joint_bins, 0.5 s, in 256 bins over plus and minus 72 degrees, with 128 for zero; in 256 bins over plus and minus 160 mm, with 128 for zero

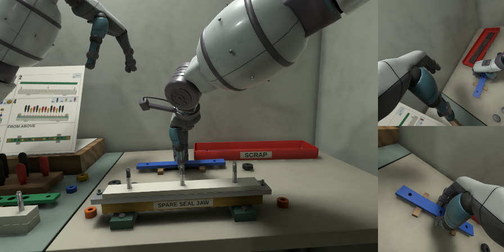R joints 129 13 -115 95 55 -44 69, 754 189 26, 3 1 -100, 82 57 3, 26, tips 21 34 153, 33 81 155, 9 81 154. L joints 79 45 -7 119 51 -115 28, 676 360 312, 0 0 -100, -100 0 0, 119, tips 21 14 152, 30 -130 154, 6 -130 154. Torso joints 361. Base. Camera 231 -173 242, 83 53 -17, 53 -85 -3

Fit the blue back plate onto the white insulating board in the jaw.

137 130 131 132 140 125 123 25 128 128 128 129 127 128 128 127 128 128 128 128 128 128 128 128 255 128 128 128 128 128 128 128 128 128 129 128 128 128
